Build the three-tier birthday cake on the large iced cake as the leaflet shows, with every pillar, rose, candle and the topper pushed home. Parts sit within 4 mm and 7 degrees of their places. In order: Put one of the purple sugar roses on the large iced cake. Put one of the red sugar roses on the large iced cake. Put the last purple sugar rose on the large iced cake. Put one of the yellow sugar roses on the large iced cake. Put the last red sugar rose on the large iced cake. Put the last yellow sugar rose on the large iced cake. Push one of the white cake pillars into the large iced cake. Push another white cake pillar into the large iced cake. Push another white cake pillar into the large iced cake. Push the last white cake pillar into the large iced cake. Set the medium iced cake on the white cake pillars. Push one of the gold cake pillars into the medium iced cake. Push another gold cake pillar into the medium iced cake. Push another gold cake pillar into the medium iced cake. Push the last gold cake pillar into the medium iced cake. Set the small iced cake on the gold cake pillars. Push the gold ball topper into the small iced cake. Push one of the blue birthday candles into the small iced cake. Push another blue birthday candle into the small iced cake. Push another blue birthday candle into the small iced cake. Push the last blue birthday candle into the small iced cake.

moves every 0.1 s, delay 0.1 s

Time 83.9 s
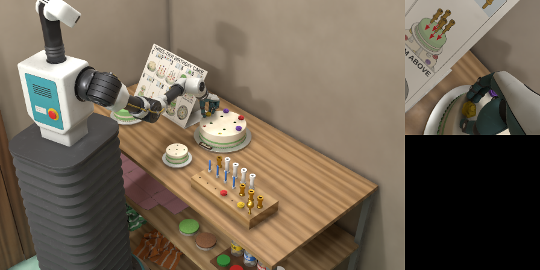C534 R510832786503600498560500580046t515517625i524577626m506578626r490541564l478540557e447779703

R500475475500508500500r500500502
R500481458500513500500i500501499
R500485448501516500500l500500501
R500487443501517500500
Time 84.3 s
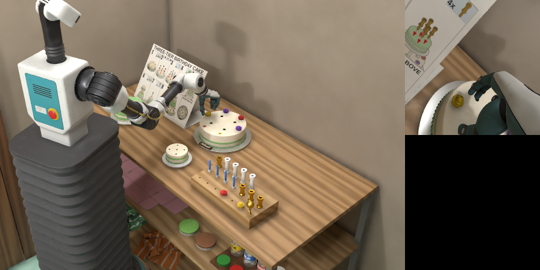C534 R511824775503600498570499572055t515512625i524581625m506582626r490540566l479539559e445788693

R500489442500517501500
R500491442500517501500
R500492443500517501500
R500493443500518500500
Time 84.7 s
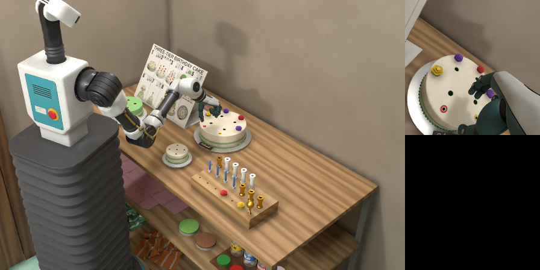C534 R511820752502600499585499553055t515512625i524582625m506582626r490540566l478539560e443797677

R500492442500518500500
R500494442500518500500
R501494442500517501500
R501495442500517501500
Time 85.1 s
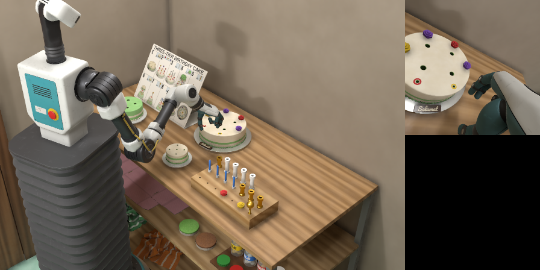C534 R512818732502600499594499534055t515512625i524582625m506582626r490540566l478539560e444801664

R500495442500518500500
R500496444500518500500
R500497447500516501500
R500499451500515501500
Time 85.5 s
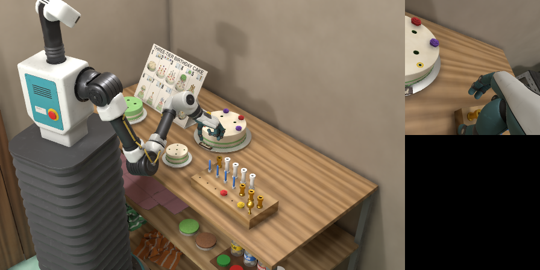C534 R513817706501600500600499508055t515512625i524582625m506582626r490540566l478539560e452800637

R500500458499513500500
R500502466499511500500
R500504475500508500500
R500505484500505501500
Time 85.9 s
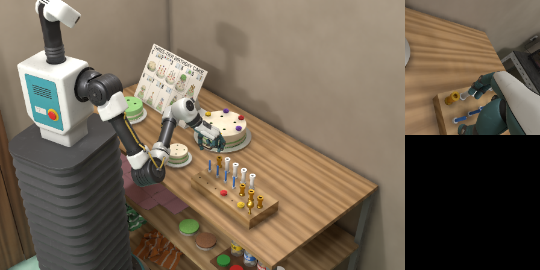C534 R513818690501600500600499491055t515512625i524582625m506582626r490540566l478539560e459792619

R499502493
hold
hold
hold
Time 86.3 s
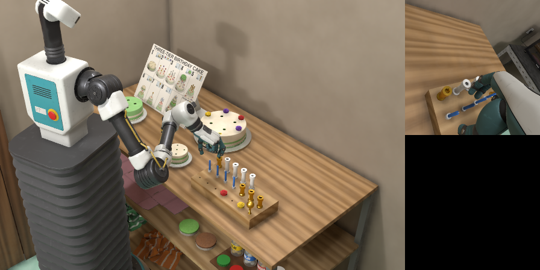C534 R513819687500600500599500488055t515512625i524582625m506582626r490540566l478539560e460789616

hold
hold
R500500502
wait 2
R499499502
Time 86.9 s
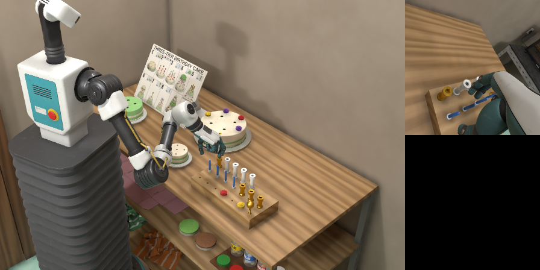C534 R514819687500600500599500488055t515512625i524582625m506582626r490540566l478539560e460790617

hold
hold
B499499500
B495494500
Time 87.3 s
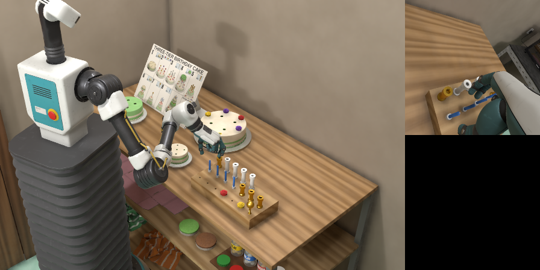C534 R514819687500600500599500488055t515512625i524582625m506582626r490540566l478539560e460790617

B489488500
B484481499
B479476499
B476472499
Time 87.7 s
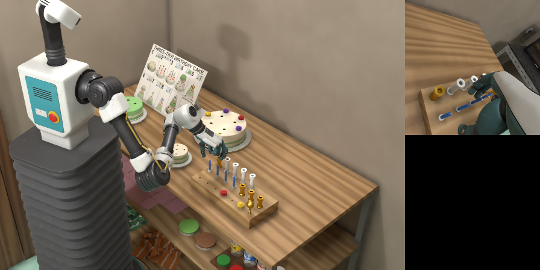C534 R517819679500600500599500488055t515512625i524582625m506582626r490540566l478539560e464789607

B474471499
B473470499
B474471499
B477474499
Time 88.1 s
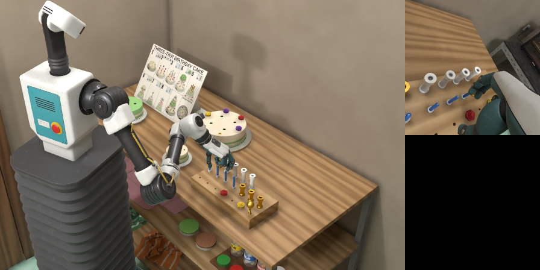C534 R523819662500600500599500487055t515512625i524582625m506582626r490540566l478539560e469790592

B480478499
B485482500
B490488500
B495495500
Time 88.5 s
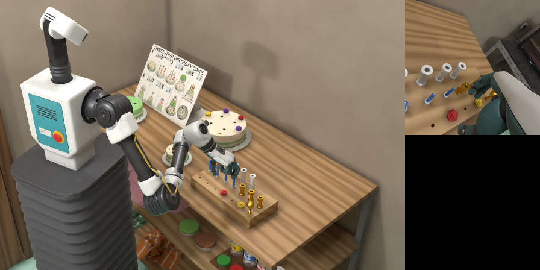C534 R527819652500600500599500487055t515512625i524582625m506582626r490540566l478539560e472790583

hold
hold
hold
hold
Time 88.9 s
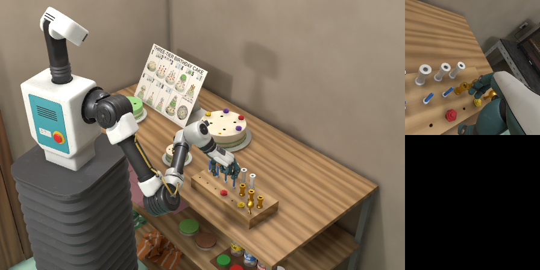C534 R526819653500600500599500487055t515512625i524582625m506582626r490540566l478539560e472790582

hold
R501499499
R501500500
R500505501
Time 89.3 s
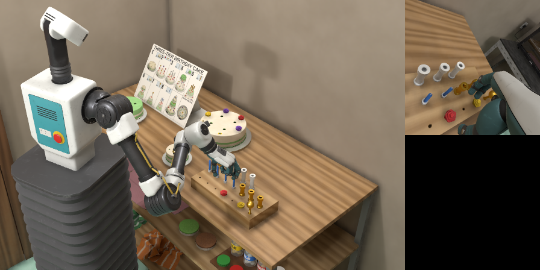C534 R527819652500600500599500487055t515512625i524582625m506582626r490540566l478539560e473789582

R499509501
R499507501
R499503501
hold
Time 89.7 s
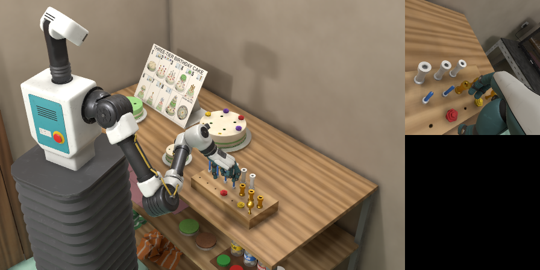C534 R527822652500600500599500487055t515512625i524582625m506582626r490540566l478539560e471791582

hold
hold
R499512502t500505500i500495501m500494500
R499525502
R498532502i500495500m500494499
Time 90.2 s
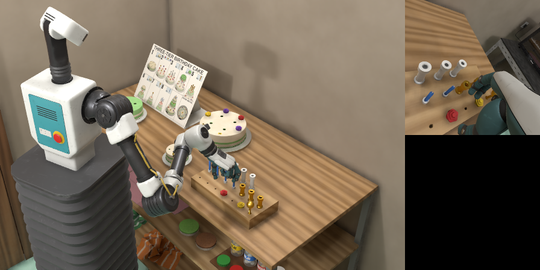C534 R527825652500600500599500487050t515514625i524579626m506579626r490540566l478539560e468793583

R499528502t500504500i500494500m500494500
R499524502t500505500i500494500m500495500
R499521501i500494500m500495500
R499516501t500505500i500494500m500494500
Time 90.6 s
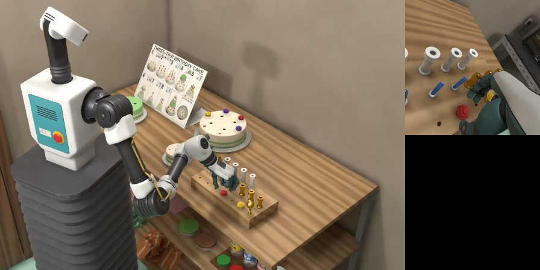C534 R527837652500600500599500487038t515519625i524572626m506572626r490540566l478539560e461797586

R499511500t500505500i500494500m500495500
R500505501t500506500i500494500m500495500
Rt500506500i500494500m500494500
Rt500506500i500494500m500495500
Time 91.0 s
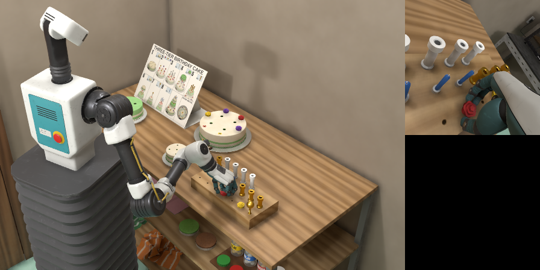C534 R527841652500600500599500487026t515525625i524565626m506566626r490540566l478539560e460798586

Rt500502499i500498499m500499499
Rt500507498i500497499m500498499r500500499l500500499
Rt501512497i499496498m500496498r500500497l501500497
Rt501511497
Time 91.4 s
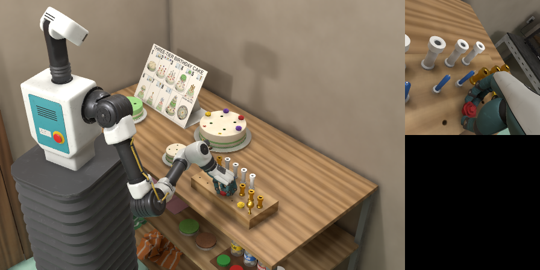C534 R527841652500600500599500487022t515527625i524563626m506564626r490540566l478539559e460798587

R499494500t501510498i499494499m500495498r500500497l501501497
R499486501r500500497
R499475502i499494498r500500497l500500498
R499466503r500500497l500500498
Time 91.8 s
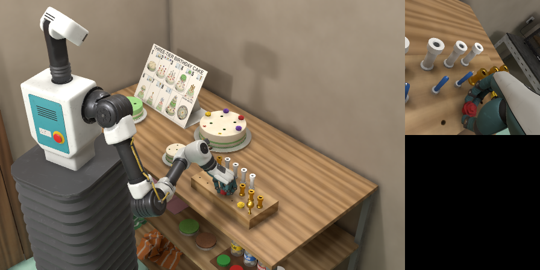C534 R527838652500600500599500487021t515527625i524562626m506564625r490540562l479540555e462797586

R498457508500497500500
R497453518500494500500i499495499r500501497l500501498
R495454530500490500500
R492461542500486500500
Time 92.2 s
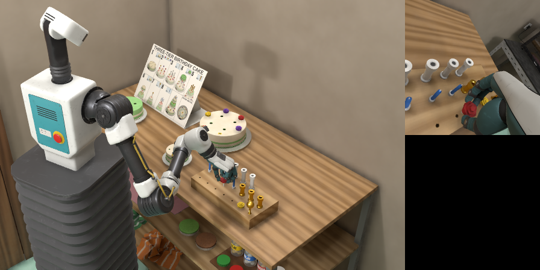C534 R527821657500600501600500493021t515527625i524562626m506564625r490541558l479540553e468795590

R491470549499483500500r499501498l500501498
R490478555500481500500
R490486556500480500500
R490491555500480500500
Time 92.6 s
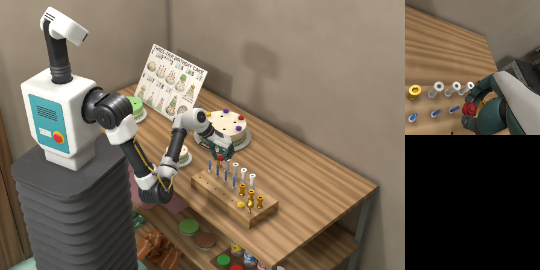C534 R523810676500600500599500516021t515527625i524562626m506564625r490542556l478541551e462802615

R490495554500480500500
R490498554500480500500
R490501555500480500500
R490503554501480500500
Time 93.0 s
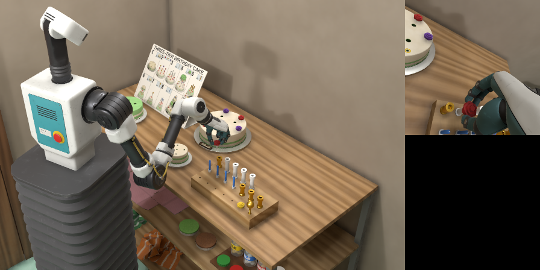C534 R519809698499600499590501543021t515527625i524562626m506564625r490542556l478542551e455800635

R489505555501480500500
R489506555501480500500
R489508554501481500500
R490509554501480500500
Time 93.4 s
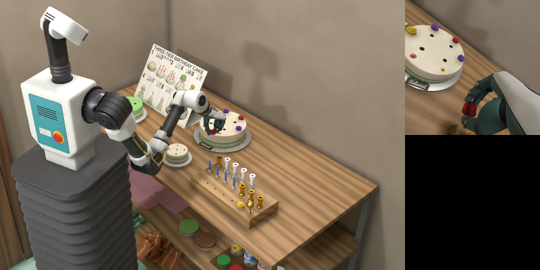C534 R515811718499600499577501564021t515527625i524562626m506564625r490542556l478542551e453797646

R490511554501480499500
R490512553501481499500
R489514551501482500500
R491514547501483500500
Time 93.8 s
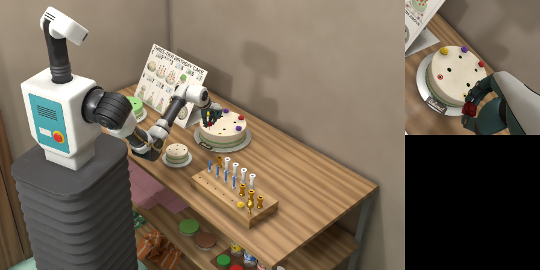C534 R511817742500600499554501584021t515527625i524562626m506564625r490542556l478542551e453787662

R492514542501484500500
R493513535501487500500
R494512527501490500500
R496512519501493500500
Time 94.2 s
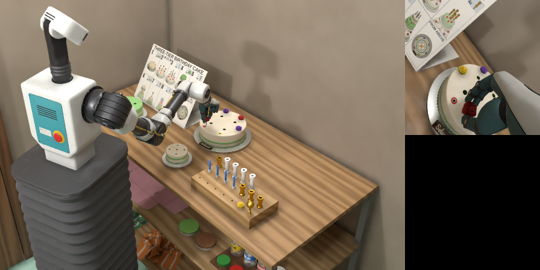C534 R508823759500600500535500594021t515527625i524562626m506564625r490542556l478542551e456778672

R497509511500496500500
hold
hold
hold
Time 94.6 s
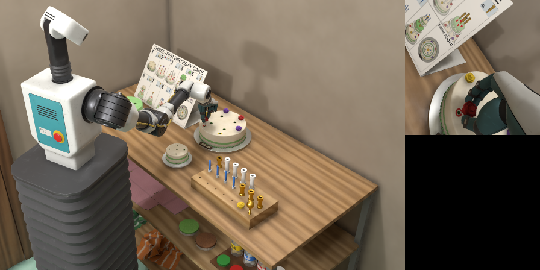C534 R507826764500600499530501595021t515527625i524562626m506564625r490542556l478542551e457774674

hold
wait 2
R499498498
hold
R498498499
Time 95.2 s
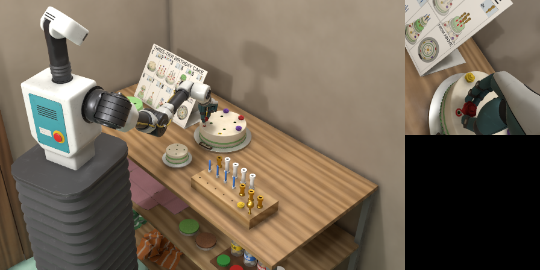C534 R507826763500600500530500595021t515527625i524562626m506564625r490542556l478542551e457775674

hold
hold
R497498500501500501500
R496499501
R497500501501500501500
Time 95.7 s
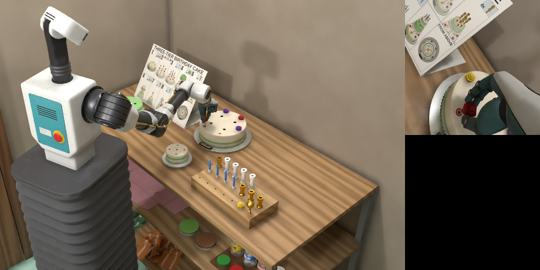C534 R506826763499600500530500595021t515527625i524562626m506564625r490542556l478542551e457775674

R498500501
R499500500
R499501499
R499503499
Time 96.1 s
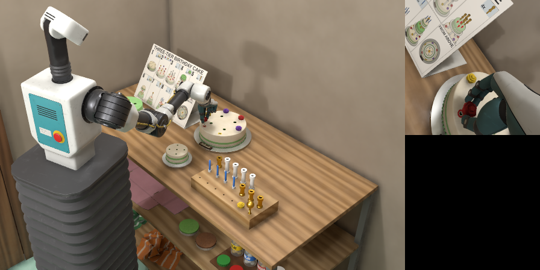C534 R506827764498600501530500595021t515527625i524562626m506564625r490542556l478542551e457775674

R498506499
hold
hold
hold
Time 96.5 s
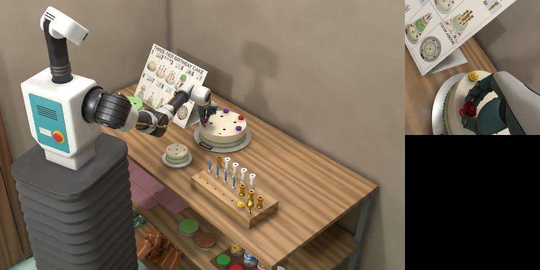C534 R506829764498600501530500595021t515527625i524562626m506564625r490542556l478542551e457775674

hold
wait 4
R498507499
R498515499
R499513499
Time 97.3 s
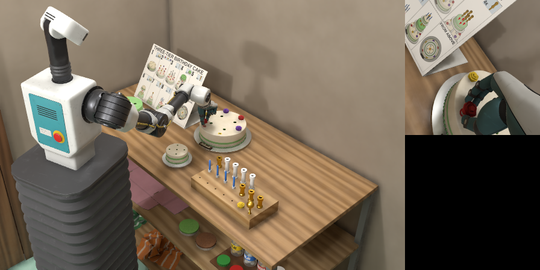C534 R506831764498600501530500595021t515527625i524562626m506564625r490542556l478542551e457774674

R499504500
hold
hold
Rt501507498m500497499r500501500
